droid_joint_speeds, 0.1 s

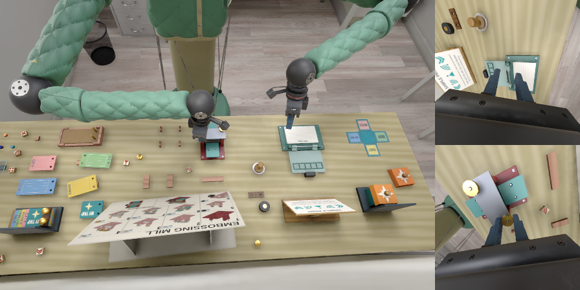R joints 76 27 -89 116 -104 91 10, 605 48 905, 0 0 -100, 98 -18 0, 24. L joints 72 77 -82 135 -118 80 -48, 585 379 954, 30 8 -95, -91 32 -26, 32. Torso joints 696. Base. Camera 1026 57 1722, -42 5 -91, 5 100 4

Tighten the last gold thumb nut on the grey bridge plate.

[-0.05, 0.00, 0.06, 0.00, -0.03, 0.05, 0.68, 0.83, 0.00, 0.00, 0.00, 0.00, 0.00, 0.00, 0.00, 0.71, 0.000, 0.000, 0.000, 0.00]
